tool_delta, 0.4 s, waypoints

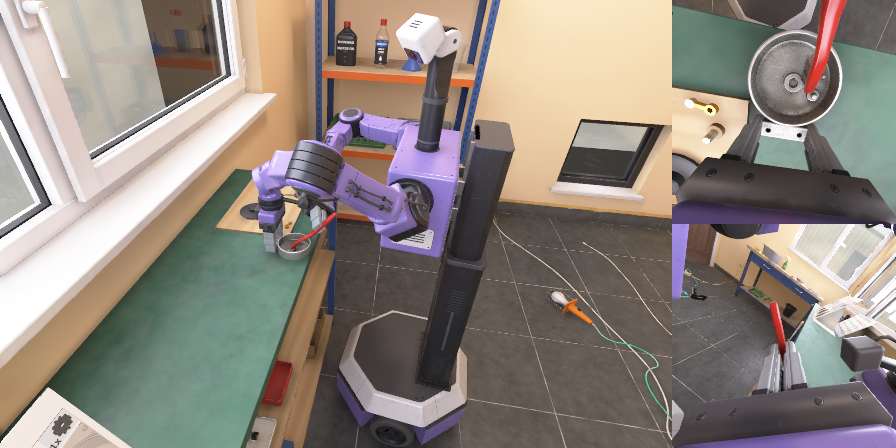R -34 616 887, 9 16 -98, -72 -67 -17, 8. L -167 685 905, 0 100 0, -17 0 -98, 57. Base. Camera 1528, 1 57 82, 100 -2 0

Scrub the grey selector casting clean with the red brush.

R502493506499499500492 L500500501500500500490 B500500500
